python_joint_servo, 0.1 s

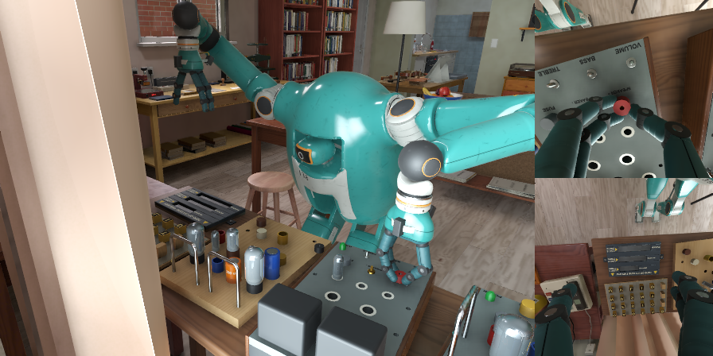R joints 19 128 37 111 133 -98 -46, 363 -299 321, 0 0 -100, 0 100 0, 126, tips 0 -75 146, 12 74 147, -12 74 147. L joints 80 105 -60 119 -81 76 117, 413 386 78, 0 -1 -100, 18 98 -1, 9, tips 0 14 145, 12 -17 147, -12 -7 145. Torso joints 390. Base. Camera 1058 604 520, -70 -61 -36, -66 75 1
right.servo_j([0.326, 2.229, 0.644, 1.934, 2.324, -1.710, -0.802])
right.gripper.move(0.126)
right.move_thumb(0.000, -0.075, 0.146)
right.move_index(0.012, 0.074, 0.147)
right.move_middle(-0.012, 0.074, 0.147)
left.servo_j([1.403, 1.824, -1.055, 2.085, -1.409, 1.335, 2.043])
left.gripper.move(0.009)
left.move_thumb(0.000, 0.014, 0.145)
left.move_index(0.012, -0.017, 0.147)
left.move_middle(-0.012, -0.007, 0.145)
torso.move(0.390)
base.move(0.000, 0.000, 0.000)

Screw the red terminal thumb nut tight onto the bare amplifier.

right.servo_j([0.328, 2.227, 0.644, 1.936, 2.324, -1.711, -0.800])
left.servo_j([1.400, 1.832, -1.054, 2.097, -1.408, 1.332, 2.047])
left.gripper.move(0.011)
left.move_thumb(0.000, 0.016, 0.145)
left.move_index(0.012, -0.019, 0.147)
left.move_middle(-0.012, -0.009, 0.145)
